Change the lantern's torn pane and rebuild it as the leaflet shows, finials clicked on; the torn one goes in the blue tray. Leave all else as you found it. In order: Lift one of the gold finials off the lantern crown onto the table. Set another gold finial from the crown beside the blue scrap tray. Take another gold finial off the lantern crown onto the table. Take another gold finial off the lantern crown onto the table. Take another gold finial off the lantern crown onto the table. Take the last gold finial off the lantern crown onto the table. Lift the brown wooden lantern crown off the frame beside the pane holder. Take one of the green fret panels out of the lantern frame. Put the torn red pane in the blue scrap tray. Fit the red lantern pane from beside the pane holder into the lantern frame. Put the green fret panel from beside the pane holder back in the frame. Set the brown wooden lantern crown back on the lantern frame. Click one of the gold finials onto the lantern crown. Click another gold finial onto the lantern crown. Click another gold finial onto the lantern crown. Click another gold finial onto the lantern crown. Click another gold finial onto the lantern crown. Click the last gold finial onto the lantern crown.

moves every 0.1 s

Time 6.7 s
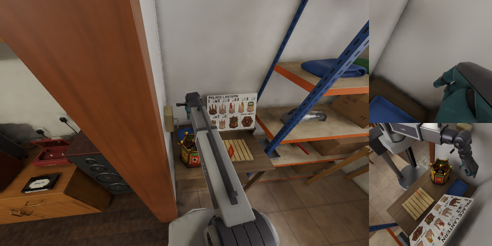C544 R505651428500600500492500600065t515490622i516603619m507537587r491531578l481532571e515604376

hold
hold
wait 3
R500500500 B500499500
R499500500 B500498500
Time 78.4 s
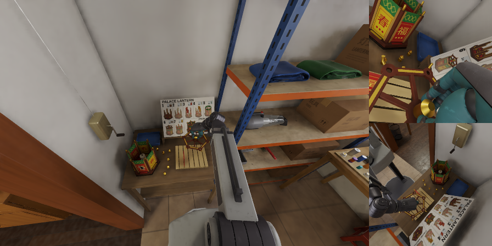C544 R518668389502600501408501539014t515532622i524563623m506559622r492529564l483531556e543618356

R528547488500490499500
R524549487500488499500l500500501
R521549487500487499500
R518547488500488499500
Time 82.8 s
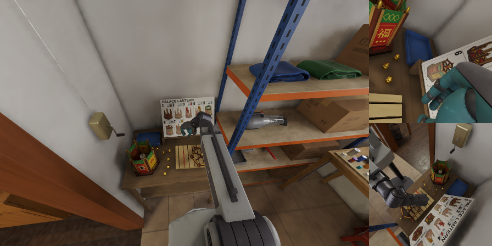C544 R499669396503600501415503552015t515532622i523563623m506563623r492531578l482532570e526618359

R451477507501514502500
R450482501500514501500
R448487496500514501500
R448493491501514501500
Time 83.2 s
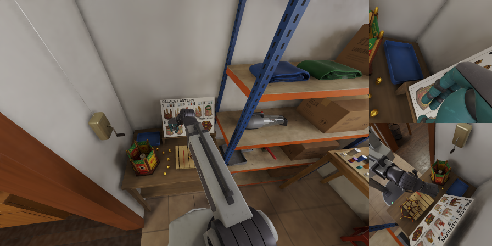C544 R477660396503600500428502569016t515532622i523563623m506563623r492531578l482532570e506611356

R449497486500514501500
R450500481500514502500
R452501476500514502500
R456502470500514501500
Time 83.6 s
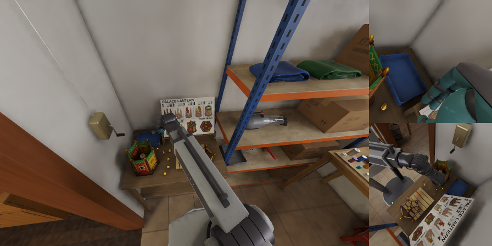C544 R458660390502600500441501581016t515532622i523563623m506563623r492531578l482532570e486611346

R459503465500514501500
R464503462500514501500
R467504458500514501500
R470504456499514501500
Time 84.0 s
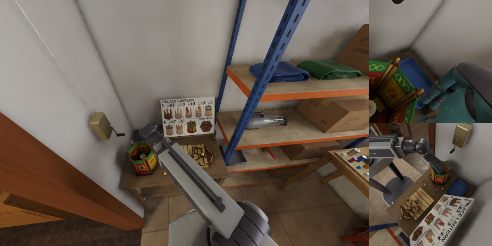C544 R439661372501600501462500592016t515532622i523563623m506563623r492531578l482532570e470612330

R472505454499514501500
R474506454499514501500
R477508458499513501500
R483513470499510500500
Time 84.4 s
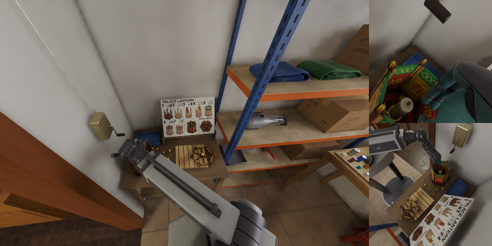C544 R429663355500600501479499598016t515532622i523563623m506563623r492531578l482532570e458615312

R490516483499508500500
R496511494
hold
hold
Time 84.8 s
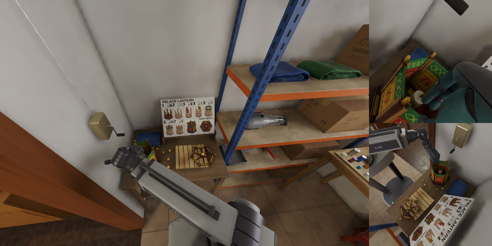C544 R425668348500600500488500599016t515532622i523563623m506563623r492531578l482532570e454618308

hold
hold
R503511502t500502500m500499500
R504520503t500505500i500497499m500495500
R503519503
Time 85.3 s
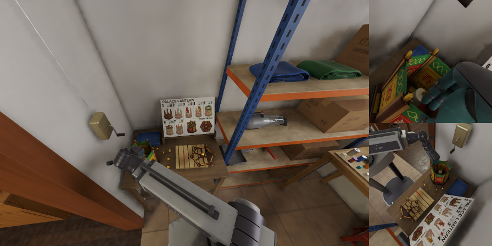C544 R425673348500600500488500599013t515534622i523562622m506562623r492531578l482532570e454622309

R502512502t500504500i500498500m500495500
R501506501t500504500m500495500
R501502501t500499500m500495500
Ri500498500m500495500
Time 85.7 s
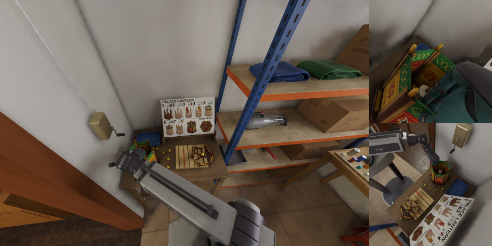C544 R426676348500600500488500599006t515537622i523560622m506555623r492531578l482532570e454624309

Ri500496499m500496500
hold
Ri500497499m500500499
hold
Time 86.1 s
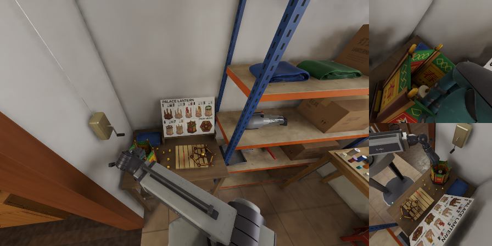C544 R426676348500600500488500599004t515535622i523556621m506553623r492531578l482532570e454624309

Ri500503501
hold
Rm500501501
Ri500498500
Ri500496499
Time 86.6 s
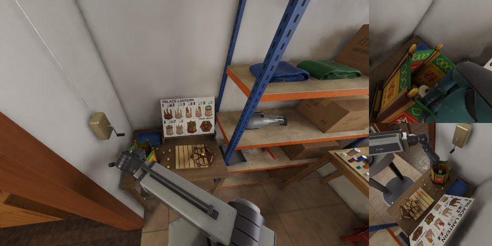C544 R426676348500600500488500599006t515535622i523558622m506554623r492531578l482532570e454624309

hold
Ri500496499
hold
Ri500497499
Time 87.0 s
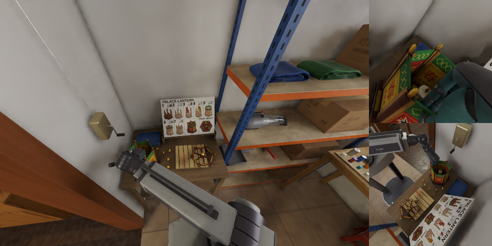C544 R426676348500600500488500599004t515535622i523553621m506554623r492531578l482532570e454624309

Rt500506498i499500500m500496498r500500499l501500500
Rt501508498m500495498r500499496l501499496
Ri500499500
Rt501505499r500499496l501499496
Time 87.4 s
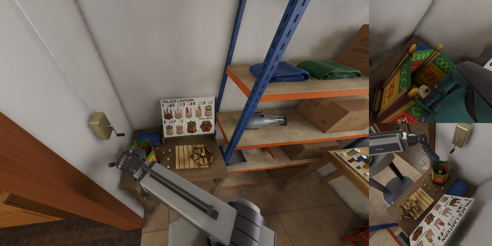C544 R426676348500600500488500599001t515537622i523554621m507553623r492531575l482531567e454624309

Ri500498499r500499496l501499496
Rt500505498r500499496
Rr500499496l501500497
Rr500499496
R501498501
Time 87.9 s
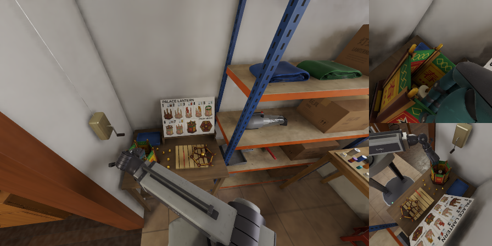C544 R426676348500600500488500599001t515537622i523553620m507553623r492529571l483531562e454624309

R501496501
R501491501
R501484501
R501477501
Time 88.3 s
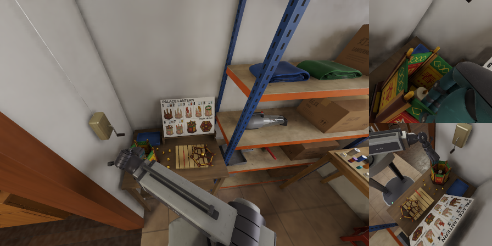C544 R426672348500600500488500599001t515537622i523553620m507553623r492529569l483531561e455621309

R501473501
R501473501
R501477501
R501485501
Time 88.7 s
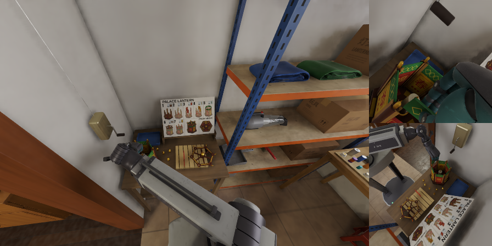C544 R426661348500600500488500599001t515537622i523554620m507553623r492529569l483531561e455612309

R501493502
hold
R501500501
hold
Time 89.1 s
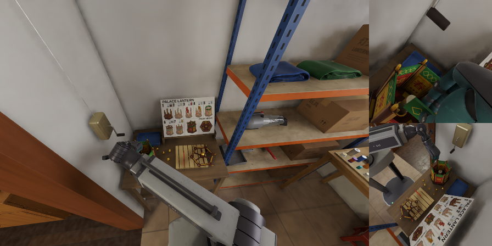C544 R426660348500600500488500599001t515537622i523554620m507553623r492529569l483531561e454611309

R505498504500503500500
R512495510500507500500
R521493517499511499500
R528492522499516499500
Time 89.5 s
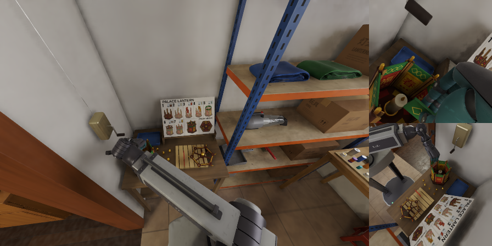C544 R432658353501600499500501600001t515537622i523554620m507553623r492529569l483531561e456610312

R532494525499518499500
R533496526499519499500
R533497526499519498500
R533498526499518498500
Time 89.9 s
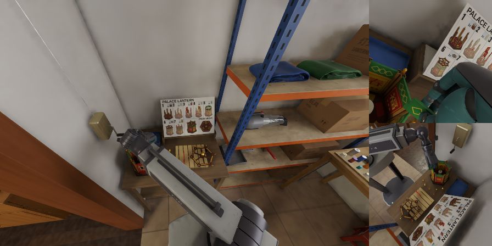C544 R445656363502600497528502596001t515537622i523554620m507553623r492529569l483531561e460608320

R534500527499518498500
R534503527499519498500
R533506526499519498500
R532511525499519498500
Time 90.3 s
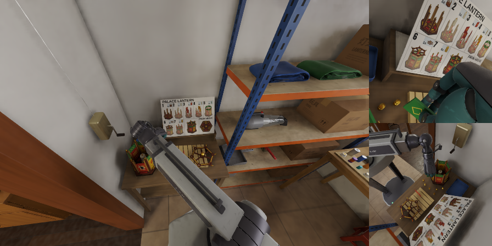C544 R460658374502600495553503585001t515537622i523554621m507553623r492529569l483531561e464608332

R530516524499519498500
R528521523499518498500
R527525521499518498500
R524528519500518498500
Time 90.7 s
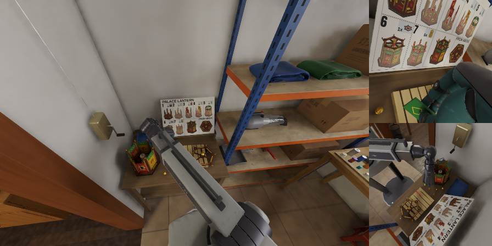C544 R470666382503600493572503570001t515537622i523554621m507552623r492529569l483531561e467615344

R521531517500519498500
R518534515499519498500
R516535513499518499500
R517536513499518499500
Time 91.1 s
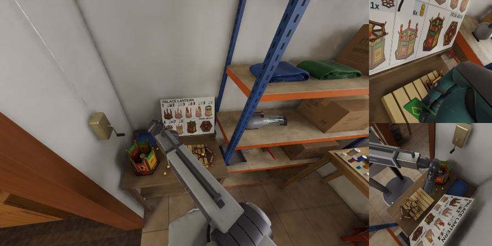C544 R478680388503600491588502547001t515537622i523554621m507552623r492529569l483531561e468627356

R516535513499518499500
R515534512499518499500
R513533510499517499500
R510532508499515499500
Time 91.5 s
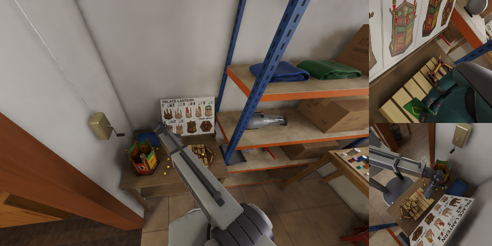C544 R484697393502599489598501520001t515537622i523554621m507552623r492529569l483531561e470640367

R506527505499511499500
R503521503499506499500
R501514501
hold
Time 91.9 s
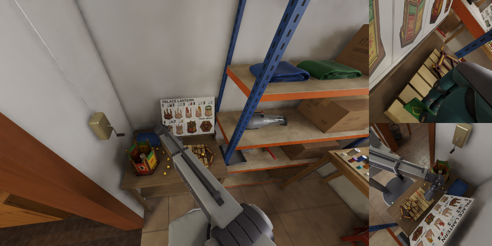C544 R485705394502599488599500512001t515537622i523554621m507552623r492529569l483531561e470649372

hold
hold
hold
R503500501
R505500501501500501500
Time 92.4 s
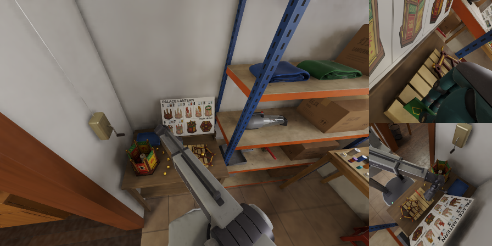C544 R486705394502599488599500512001t515537622i523554621m507552623r492529569l483531561e470649372

hold
R502500500
hold
hold
R502500501499499499500
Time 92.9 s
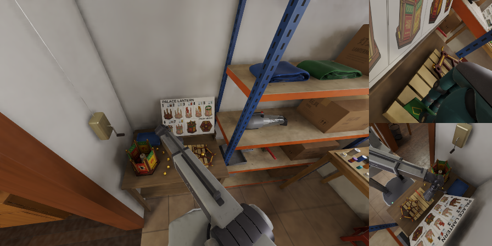C544 R486705394501599489599500512001t515537622i523554621m507552623r492529569l483531561e471649371

R502501501
R502502501
R502502501
R502502501
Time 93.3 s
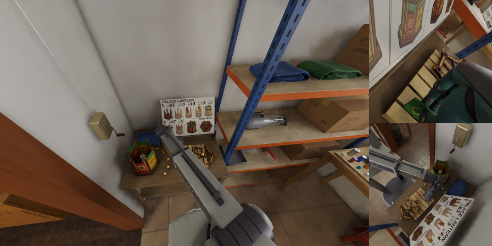C544 R487706394502599488599500513001t515537622i523554621m507552623r492529569l483531561e471649372

R502502500
R502503500
R502503501
R502502501
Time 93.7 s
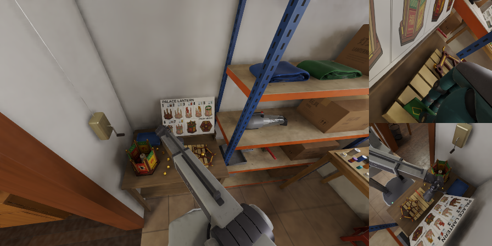C544 R487707394502599488599500513001t515537622i523554621m507552623r492529569l483531561e472650372

hold
hold
hold
R499502500502500499500
R498504499504500497500
